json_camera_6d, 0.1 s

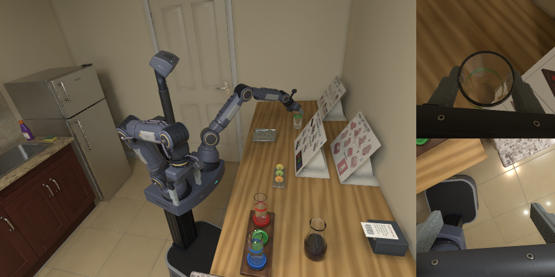R -72 185 849, 14 87 48, -59 46 -67, 110. L 646 -195 1736, 70 37 61, 50 37 -79, 58. Base. Camera 991, -13 -87 -48
{"right": {"position": [-0.072, 0.185, 0.849], "rotation": [0.798, 0.188, -0.572, -0.587, 0.458, -0.668], "gripper": 0.110}, "left": {"position": [0.646, -0.195, 1.736], "rotation": [0.512, -0.856, -0.074, 0.497, 0.366, -0.787], "gripper": 0.058}, "base": [0.000, 0.000, 0.000]}

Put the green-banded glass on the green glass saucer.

{"right": {"position": [-0.072, 0.185, 0.849], "rotation": [0.798, 0.188, -0.572, -0.586, 0.459, -0.667], "gripper": 0.110}, "left": {"position": [0.611, -0.183, 1.692], "rotation": [0.528, -0.844, -0.092, 0.458, 0.374, -0.806], "gripper": 0.052}, "base": [0.000, 0.000, 0.000]}
